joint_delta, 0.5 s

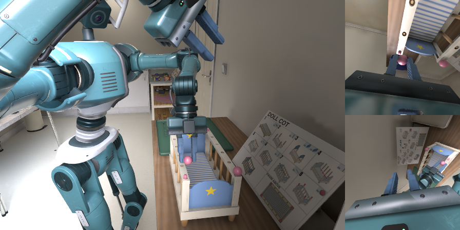R joints 90 67 -48 102 -71 79 84, 480 -264 1343, 53 59 -61, -43 -43 -79, 26. L joints 95 -4 -100 82 -89 63 18, 424 -164 1031, 11 -28 -95, 93 36 0, 26. Torso joints 481. Base. Camera 504 -654 1352, -23 91 -35, 97 25 0

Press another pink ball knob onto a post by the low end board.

L480464489462485485502474 B500500500
